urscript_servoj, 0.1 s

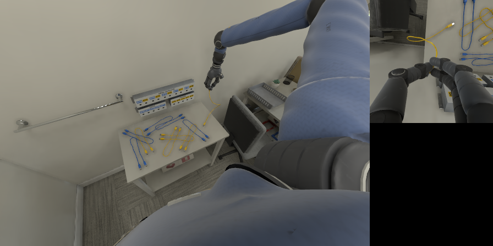R joints 120 55 -145 87 -56 16 27, 798 -623 307, 8 1 -100, -4 100 1, 0, tips 0 -8 173, 15 5 174, -15 9 176. Torso joints 885. Base. Head -27 51. Camera 125 -45 915, 56 -28 -78, -45 -89 0
servoj([2.0934, 0.9640, -2.5377, 1.5192, -0.9834, 0.2769, 0.4773])
rq_move(255)
set_thumb([0.000, -0.008, 0.173])
set_index([0.015, 0.005, 0.174])
set_middle([-0.015, 0.009, 0.176])
set_torso([0.885])
set_base([0.000, 0.000, 0.0000])
set_head([-0.4697, 0.8895])

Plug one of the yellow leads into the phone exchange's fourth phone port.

servoj([1.9858, 0.9085, -2.5107, 1.4955, -0.9040, 0.2457, 0.5192])
set_thumb([0.000, -0.001, 0.169])
set_index([0.015, 0.002, 0.173])
set_middle([-0.015, 0.003, 0.173])
